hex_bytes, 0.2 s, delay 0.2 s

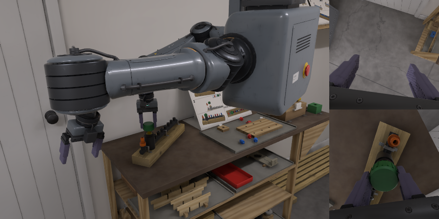R -101 523 1182, 0 100 0, -100 0 -8, 51. L -284 423 746, -34 94 8, 73 21 65, 94. Base. Camera 692, -2 36 93, 100 5 0

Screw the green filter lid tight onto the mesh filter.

7F27FD8628008008008D1800800800800800800000800800800
